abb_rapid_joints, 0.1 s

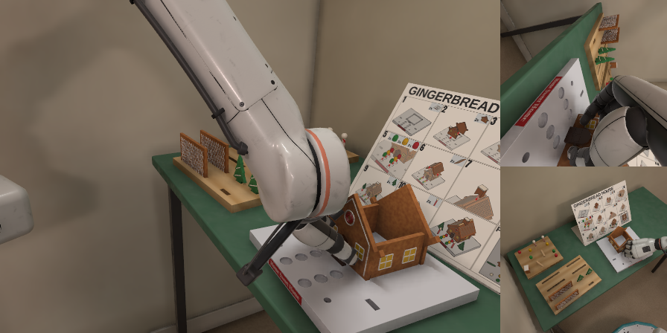R joints 67 44 99 50 71 147, 479 -477 835, 60 -34 -72, 49 87 0, 25, tips 21 34 176, 22 100 178, 9 61 98, -14 57 86, -31 56 78. Torso joints 523. Base. Camera -33 -681 1181, 74 55 -37, 61 -80 3
MoveAbsJ [67.5,43.8,98.5,50.0,70.7,147.2], vmax, fine, tool0;
g_MoveTo 25.1;
Set_thumb [21.1,34.0,176.5];
Set_index [21.5,99.7,178.4];
Set_middle [9.1,61.2,98.0];
Set_ring [-14.3,57.1,85.7];
Set_little [-30.9,56.3,78.4];
Set_torso [523.4];
Set_base [0.0,0.0,0.0];

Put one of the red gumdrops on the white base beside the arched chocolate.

MoveAbsJ [67.5,42.8,98.7,49.5,71.0,147.8], vmax, fine, tool0;
g_MoveTo 25.5;
Set_thumb [21.0,33.0,176.5];
Set_middle [8.5,61.8,103.7];
Set_ring [-14.3,57.4,91.9];
Set_little [-30.6,56.3,80.4];
